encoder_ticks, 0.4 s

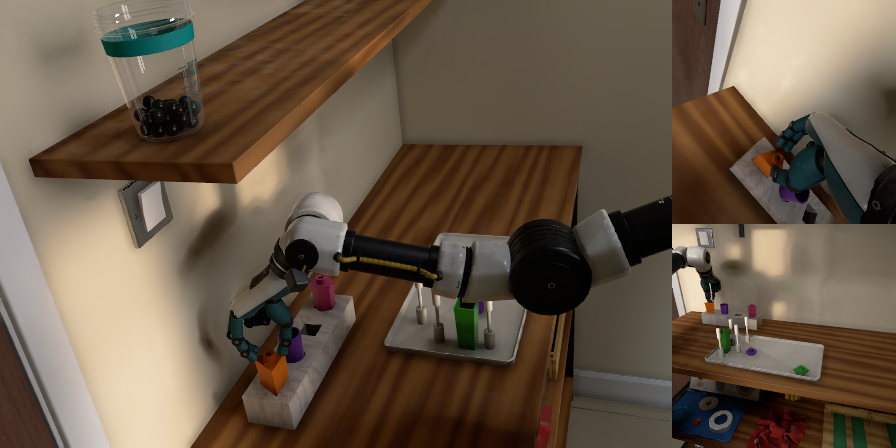R joints 64 -7 43 0 -69 -6, 726 -139 121, -2 0 -100, 98 19 -2, 29, tips 15 25 124, 24 69 125, 7 69 125, -10 40 66, -21 39 59. Torso joints 370. Base. Camera 330 637 758, 28 -84 -46, -96 -25 -14
2771,1968,2532,2050,1265,1982,29,15,25,124,24,69,125,7,69,125,-10,40,66,-21,39,59,370,0,0,2048

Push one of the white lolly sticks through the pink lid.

2668,1990,2790,2045,1113,1998,24,15,32,123,24,66,125,7,66,125,-10,40,65,-21,40,59,370,0,0,2048
